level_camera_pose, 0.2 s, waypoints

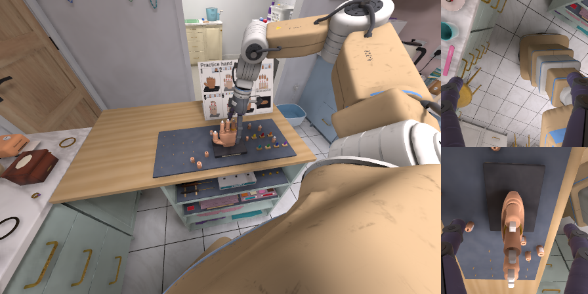R 53 403 468, -13 99 -3, 18 -1 -98, 125, tips 0 -71 147, 0 71 147. L -413 200 -55, 0 100 0, 76 0 65, 126, tips 0 75 146, 0 -74 147. Base. Head -40 48. Camera 537, 0 74 67, 100 0 0
R513601367487599497518499402125t500500500i500500500 L397550236500600500576500565126t500500500i500500500 B500500500 E500500

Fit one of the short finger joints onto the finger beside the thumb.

R513601367487599497518499402126t500497499i500503499
